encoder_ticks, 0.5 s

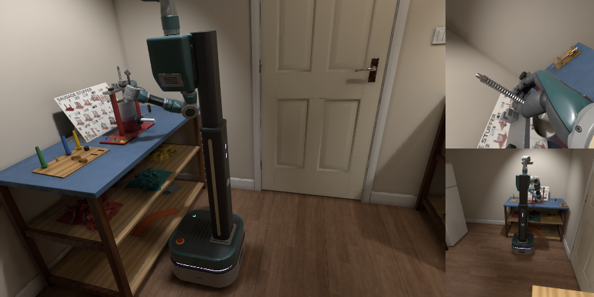R joints 8 15 -28 118 -70 -89 154, 529 -229 1059, 97 -26 1, -26 -97 -3, 10, tips 16 34 124, 24 58 126, 7 59 125, -10 43 56, -22 42 51. Torso joints 742. Base. Camera -496 1119 1349, 28 -86 -43, -96 -27 -7
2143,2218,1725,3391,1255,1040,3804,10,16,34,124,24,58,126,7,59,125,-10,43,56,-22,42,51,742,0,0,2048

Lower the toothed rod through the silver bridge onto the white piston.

2143,2218,1725,3392,1255,1040,3803,16,15,30,125,25,62,126,7,63,126,-10,43,56,-22,42,51,742,0,0,2048
